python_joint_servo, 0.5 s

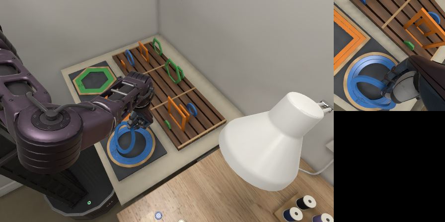R joints 92 97 -118 117 80 -70 37, 250 -381 983, -63 18 -75, 73 -19 -66, 2, tips 13 31 104, 20 46 106, 6 46 105, -8 35 47, -18 35 43. Torso joints 793. Base. Camera 78 -711 1567, 42 40 -82, 68 -73 -1
arm.servo_j([1.608, 1.689, -2.067, 2.047, 1.398, -1.224, 0.654])
arm.gripper.move(0.002)
arm.move_thumb(0.013, 0.031, 0.104)
arm.move_index(0.020, 0.046, 0.106)
arm.move_middle(0.006, 0.046, 0.105)
arm.move_ring(-0.008, 0.035, 0.047)
arm.move_little(-0.018, 0.035, 0.043)
torso.move(0.793)
base.move(0.000, 0.000, 0.000)

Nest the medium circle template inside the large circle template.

arm.servo_j([1.575, 1.645, -2.099, 2.000, 1.391, -1.168, 0.647])
arm.gripper.move(0.000)
arm.move_thumb(0.014, 0.043, 0.101)
arm.move_index(0.019, 0.041, 0.104)
arm.move_middle(0.005, 0.040, 0.102)
